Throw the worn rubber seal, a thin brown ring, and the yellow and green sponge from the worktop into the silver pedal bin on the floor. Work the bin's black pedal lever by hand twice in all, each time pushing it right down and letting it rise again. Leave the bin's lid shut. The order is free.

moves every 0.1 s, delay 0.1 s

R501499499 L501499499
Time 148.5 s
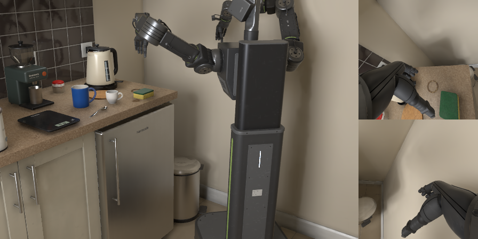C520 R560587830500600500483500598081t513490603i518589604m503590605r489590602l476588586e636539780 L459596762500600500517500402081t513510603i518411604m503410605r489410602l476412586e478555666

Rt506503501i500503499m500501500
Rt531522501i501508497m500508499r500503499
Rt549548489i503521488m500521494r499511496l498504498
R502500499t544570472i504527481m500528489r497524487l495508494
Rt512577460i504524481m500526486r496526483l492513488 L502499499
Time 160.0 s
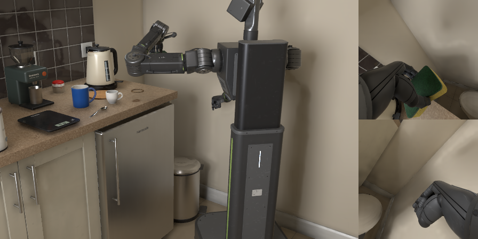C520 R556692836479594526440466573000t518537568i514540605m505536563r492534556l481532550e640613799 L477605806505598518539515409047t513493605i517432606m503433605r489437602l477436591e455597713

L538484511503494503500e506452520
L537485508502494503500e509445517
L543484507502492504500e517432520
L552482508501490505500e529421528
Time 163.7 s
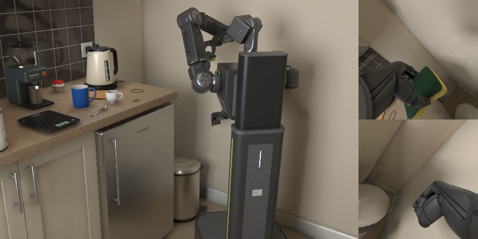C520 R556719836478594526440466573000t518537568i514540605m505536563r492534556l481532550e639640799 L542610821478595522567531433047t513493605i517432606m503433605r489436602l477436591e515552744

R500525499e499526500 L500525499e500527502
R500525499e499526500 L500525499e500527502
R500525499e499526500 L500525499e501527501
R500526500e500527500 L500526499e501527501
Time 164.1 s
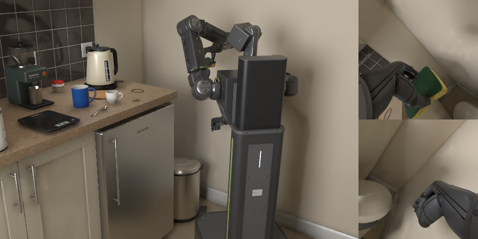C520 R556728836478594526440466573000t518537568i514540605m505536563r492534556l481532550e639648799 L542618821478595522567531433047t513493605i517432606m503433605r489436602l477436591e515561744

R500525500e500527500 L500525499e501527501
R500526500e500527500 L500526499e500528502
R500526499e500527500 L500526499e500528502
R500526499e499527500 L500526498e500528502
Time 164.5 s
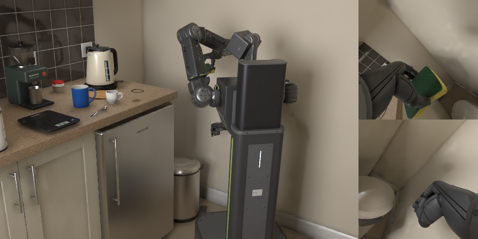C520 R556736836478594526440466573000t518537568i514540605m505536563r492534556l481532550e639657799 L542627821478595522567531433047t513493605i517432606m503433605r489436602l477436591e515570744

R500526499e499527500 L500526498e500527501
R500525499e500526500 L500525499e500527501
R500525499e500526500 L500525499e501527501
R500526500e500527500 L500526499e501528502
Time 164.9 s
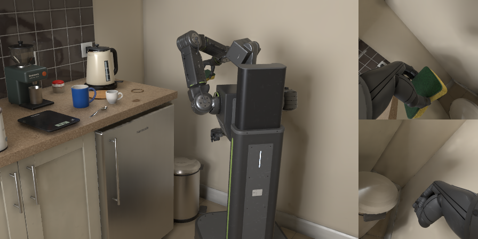C520 R556745836478594526440466573000t518537568i514540605m505536563r492534556l481532550e639666799 L542636821478595522567531433047t513493605i517432606m503433605r489436602l477436591e515579744

R500526500e500527500 L500526499e501528501
R500526500e500527500 L500526499e500528501
R500524499e500525501 L500524499e500528501
R501521499e501522501 L500521499e500527500
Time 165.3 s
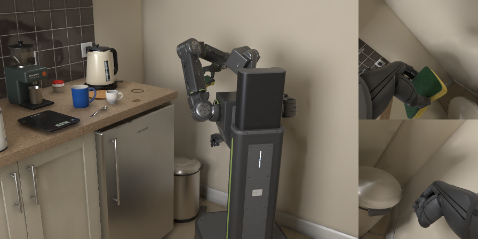C520 R556754836478594526440466573000t518537568i514540605m505536563r492534556l481532550e639675799 L542645821478595522567531433047t513493605i517432606m503433605r489436602l477436591e515588744

R501516499e501518501 L500516499e500522500
R500510500e500512501 L500510499e501515500
R500505499e499507500
Re499503500
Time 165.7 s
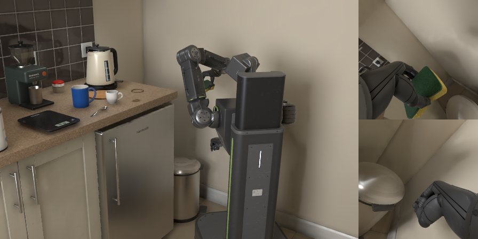C520 R557760836478594526440466573000t518537568i514540605m505536563r492534556l481532550e639681799 L542651821478595522567531433047t513493605i517432606m503433605r489436602l477436591e515595743

hold
hold
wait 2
R500501500 L500502499
R500504500e499505500 L500505499e500505502
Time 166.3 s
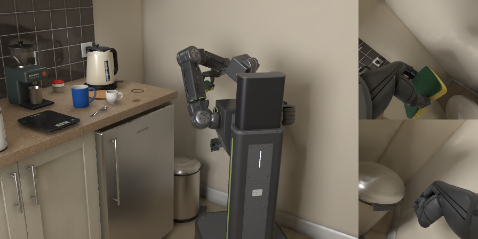C520 R556761836478594526440466573000t518537568i514540605m505536563r492534556l481532550e639682799 L542651821478595522567531433047t513493605i517432606m503433605r489436602l477436591e515596743

R500509500e499510500 L500509499e500510502
R500514499e500515500 L501514499e501516502
R500519499e500520500 L501518499e501521501
R500523499e500525500 L500523499e501525501
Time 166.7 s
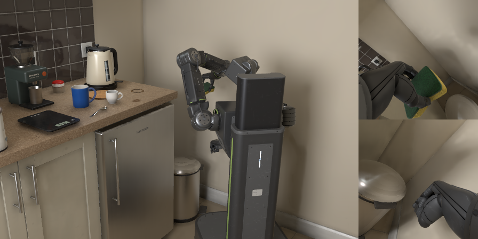C520 R556764836478594526440466573000t518537568i514540605m505536563r492534556l481532550e639684799 L542655821478595522567531433047t513493605i517432606m503433605r489436602l477436591e515598743

R500528500e500529499 L500528499e500528502
R500532500e499533499 L500532499e500529504
R500532499e499532499 L500532499e500529504
R500529499e499530499 L500529499e500528502
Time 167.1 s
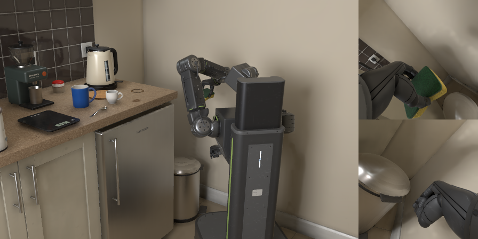C520 R556774836478594526440466573000t518537568i514540605m505536563r492534556l481532550e639693799 L542665821478595522567531433047t513493605i517432606m503433605r489436602l477436591e515607743

R500528500e499529499 L500528499e501528502
R500526500e500527500 L500526499e501528501
R500527500e500529500 L500528499e500529502
R500526499e500527500 L500526499e500529501
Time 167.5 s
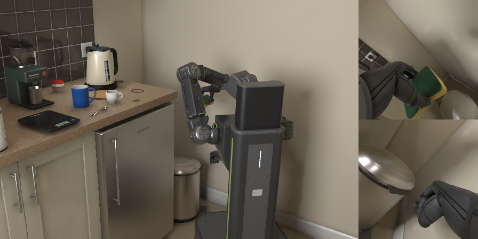C520 R556784836478594526440466573000t518537568i514540605m505536563r492534556l481532550e639703799 L542674821478595522567531433047t513493605i517432606m503433605r489436602l477436591e515616744

R500527499e500528500 L500527499e500529502
R500528500e499529500 L500527499e501528502
R500527500e500528500 L500527499e501528502
R500526500e500527500 L500526499e501528501
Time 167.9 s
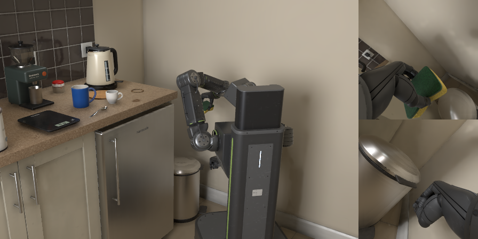C520 R556793836478594526440466573000t518537568i514540605m505536563r492534556l481532550e639712799 L542684821478595522567531433047t513493605i517432606m503433605r489436602l477436591e515626744

R500526499e500528500 L500527499e501528501
R500526499e500527500 L500526499e500528501
R500527500e500528500 L500527499e500528502
R500526500e500527500 L500526499e500528502
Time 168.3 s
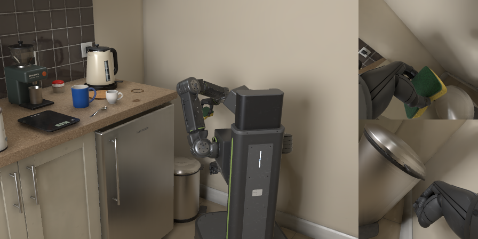C520 R556802836478594526440466573000t518537568i514540605m505536563r492534556l481532550e639722799 L542693821478595522567531433047t513493605i517432606m503433605r489436602l477436591e515635744

R500525500e500527500 L500526499e501528501
R500526499e500527500 L500526500e501528501
R500527500e500528500 L500527500e501528501
R500527500e500528500 L500527499e500528502
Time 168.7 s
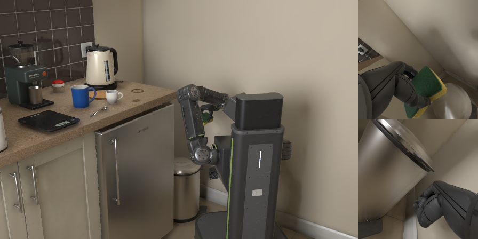C520 R556811836478594526440466573000t518537568i514540605m505536563r492534556l481532550e639731799 L542702821478595522567531433047t513493605i517432606m503433605r489436602l477436591e515644744

R500527500e500527500 L500527499e500528502
R500526499e500527500 L500526499e500528501
R500526499e500527500 L500526499e500528501
R500526500e500527500 L500526499e501528501
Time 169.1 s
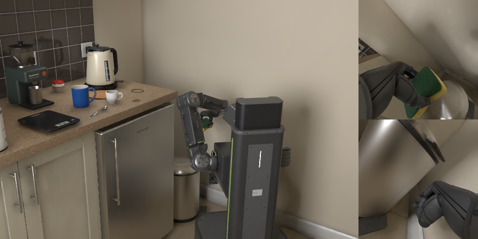C520 R556820836478594526440466573000t518537568i514540605m505536563r492534556l481532550e639740799 L542711821478595522567531433047t513493605i517432606m503433605r489436602l477436591e515653744

R501526500e500528500 L500526499e500528501
R500527500e500528500 L500527500e501528502
R500527500e500528500 L500527500e501528502
R500525500e500526500 L500525499e501528501
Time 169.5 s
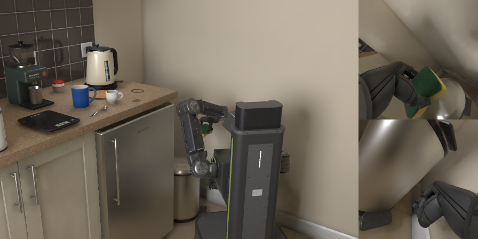C520 R556829836478594526440466573000t518537568i514540605m505536563r492534556l481532550e639749799 L542720821478595522567531433047t513493605i517432606m503433605r489436602l477436591e515662744

R500522500e500524501 L500522499e500527500
R500517500e501519501 L500517499e500524499
R500513500e500514501 L500513499e500518500
Re501509500
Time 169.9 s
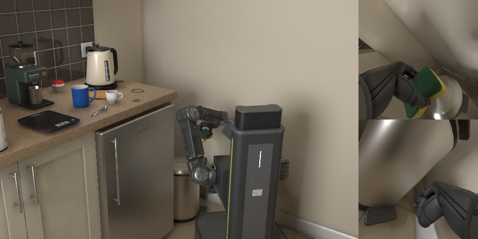C520 R556837836478594526440466573000t518537568i514540605m505536563r492534556l481532550e639757799 L542727821478595522567531433047t513493605i517432606m503433605r489436602l477436591e515671743

R500504499
hold
hold
L500501500
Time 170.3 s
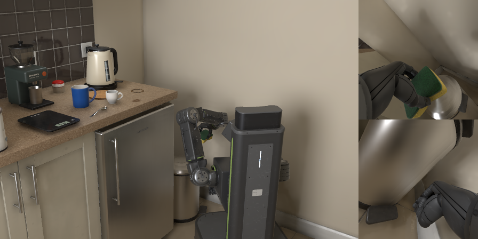C520 R556838836478594526440466573000t518537568i514540605m505536563r492534556l481532550e639759799 L542729821478595522567531433047t513493605i517432606m503433605r489436602l477436591e515673743

hold
hold
R496509499
R491519499e487516496
R485531499
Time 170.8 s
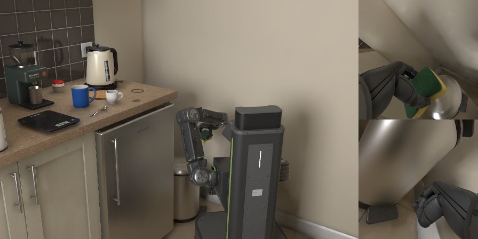C520 R556839836478594526440466573000t518537568i514540605m505536563r492534556l481532550e639760799 L542729821478595522567531433047t513493605i517432606m503433605r489436602l477436591e515673743

R482538498501499501500e480540485
R483542498e482549478
R487542498501500500500e483548476
R491538499e483539478
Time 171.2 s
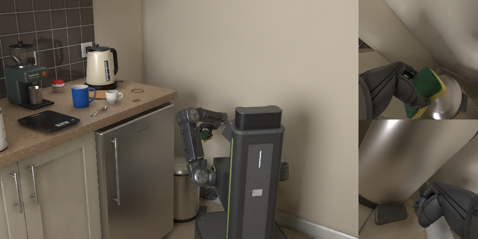C520 R551850836478594526440466572000t518537568i514540605m505536563r492534556l481532550e633771795 L542729821478595522567531433047t513493605i517432606m503433605r489436602l477436591e515673743

R494532500e484529481
R497525500e486522485
R498521500e488517486
R500517500
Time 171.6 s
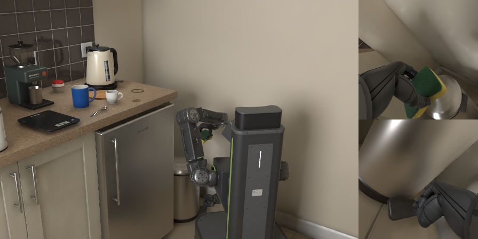C520 R548862836478594526440466572000t518537568i514540605m505536563r492534556l481532550e627782789 L542729821478595522567531433047t513493605i517432606m503433605r489436602l477436591e515673743

R500516499
R501516499
R501520499
R501522499i500502501
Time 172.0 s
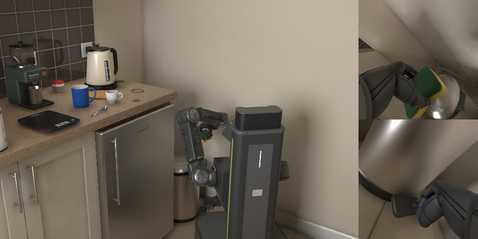C520 R548865836477594527440465572000t518537568i515539604m505536563r492534556l481532550e625785786 L542729821478595522567531433047t513493605i517432606m503433605r489436602l477436591e515673743

R501522498
R501519498
R501516498
R501513499i499502501
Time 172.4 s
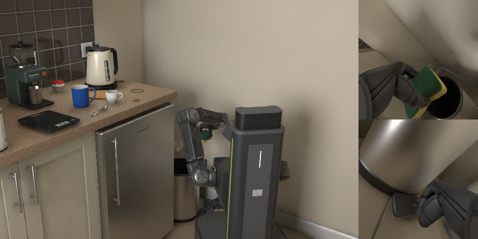C520 R548870836477594527440465572000t518537568i515540604m505536563r492534556l481532550e622789782 L542729821478595522567531433047t513493605i517432606m503433605r489436602l477436591e515673744

hold
R501508499
hold
hold
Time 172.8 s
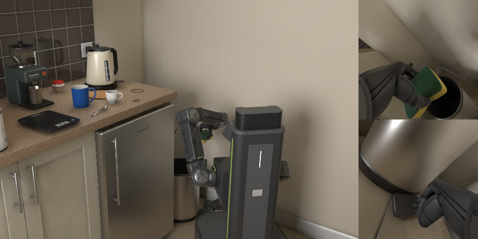C520 R548872836477594527440465572000t518537568i515540604m505536563r492534556l481532550e621790781 L542729821478595522567531433047t513493605i517432606m503433605r489436602l477436591e515673744

hold
L495509506500497500500
L490519513499494500500
L484530521499490499500
L480538526499488499500
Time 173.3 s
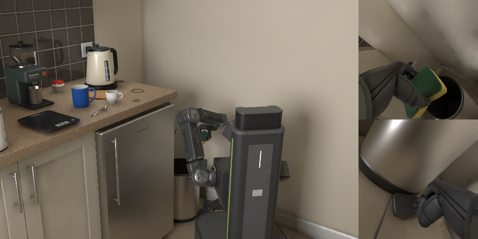C520 R548872836477593527440465572000t518537568i515540604m505536563r492534556l481532550e621790781 L540732823477595521570531435047t513493605i517432606m503433605r489436602l477436591e516674745

L477545530499486499500e508523534
L474550532499485499500e509528536
L473554531500485499500e508532537
L473557529500487499500e505536535
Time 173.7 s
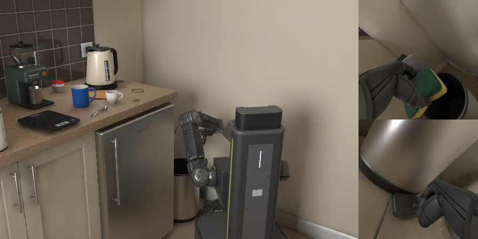C520 R548872836477593527440465572000t518537568i515540604m505536563r492534556l481532550e621790781 L532747833476596515580528447047t513493605i517432606m503433605r489436602l477436591e518682756

L473560524500489499500e502537533
L474561520500492500500e500537529
L477558514500494500500e499534524
L481552509e498530519
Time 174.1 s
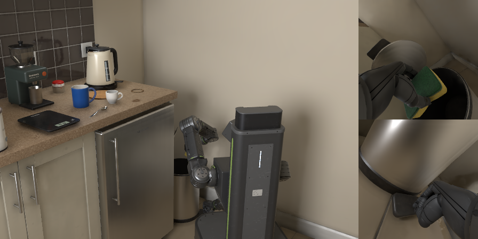C520 R548872836477594527440465572000t518537568i515540604m505536563r492534556l481532550e621790781 L523767841475596512586528458047t513493605i517432606m503433605r489436602l477436591e519694768

L485543505
L488534503
L493521502e493515507
L497511501
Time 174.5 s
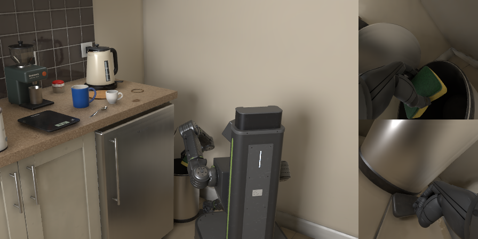C520 R548872836477594527440465572000t518537568i515540604m505536563r492534556l481532550e621790781 L518781842475596511587528459047t513493605i517432606m503433605r489436602l477436591e518703773

hold
hold
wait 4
L499501501
hold
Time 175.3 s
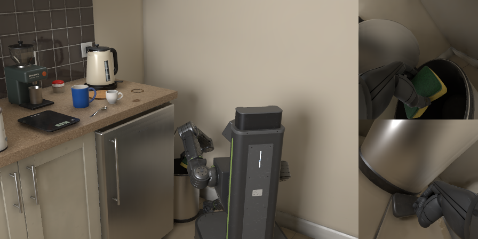C520 R548872836477594527440465572000t518537568i515540604m505536563r492534556l481532550e621790781 L518782843475596511587528459047t513493605i517432606m503433605r489436602l477436591e517705774

hold
L499501500
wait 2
Lt499495500i500501500m500499500r501500500l500499500
L501500499500500499500t499502500i500494500m500494500r501493501l500494500
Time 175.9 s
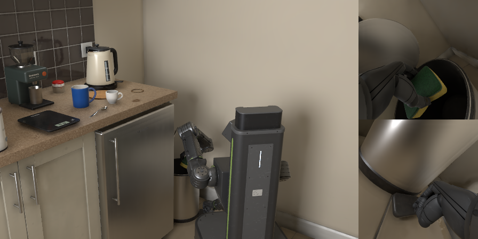C520 R548872836477594527440465572000t518537568i515540604m505536563r492534556l481532550e621790781 L517783843475596511587528459047t513493605i517432606m503433605r489436602l477436591e516705774

Lt499509500i500488500m500487500r500484500l500486499
Lt499510500i500487500m501487500r500484500l501485498
Lt499509500i500490500m501490500r500485499l501488497
Lt500504500i500495500r500493499l501495498
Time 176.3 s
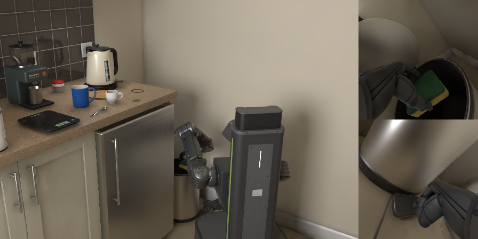C520 R548872836477594527440465572000t518537568i515540604m505536563r492534556l481532550e621790781 L518782842475596511587527459069t512502605i517420606m503420605r489421603l477421590e516705774

Ri500502500 Li500499500r500498500l500497499
Ri500501500 Lr500501500
Ri500500499
Ri500501500 Ll499498499
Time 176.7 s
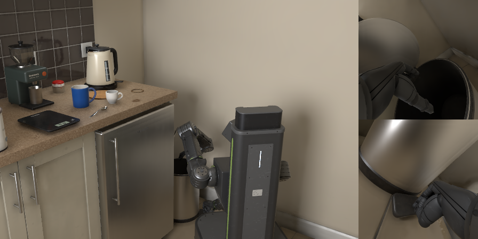C520 R548872836477593527440465572000t518537568i515540604m505536563r492534556l481532550e621790781 L518782842475596511587527459075t512504605i517417606m504417605r489416602l477418589e516705774

Ri500499500
Ri500498500
Ri500497499
Ri501496499
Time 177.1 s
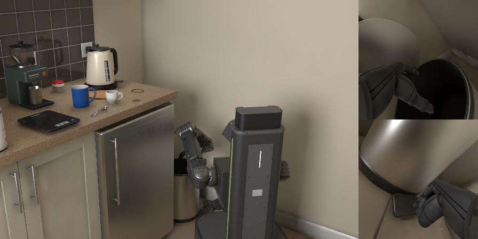C520 R548872836477593527440465572000t518537568i515540604m505536563r492534556l481532550e621790781 L518782842475596511587527459075t512504605i517417606m504417605r489417602l477419589e516705774

hold
Ri501495498
Ri500497498
hold
